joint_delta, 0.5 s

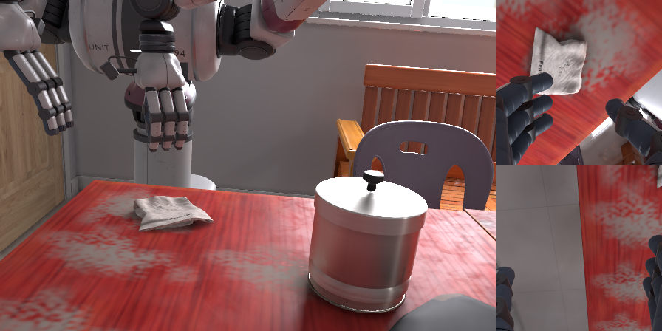R joints 152 16 54 88 -51 -72 -36, 633 -74 933, 0 0 -100, 0 100 0, 126, tips 0 -75 145, 23 74 147, 0 74 147, -23 74 147. L joints 145 30 69 131 -77 -73 128, 459 95 872, 8 5 -100, -84 -54 -9, 52, tips 0 36 145, 23 -34 147, 0 -34 146, -23 -34 146. Torso joints 82. Camera 1209 281 1076, -95 -3 -31, -6 100 7

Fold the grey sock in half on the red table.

done
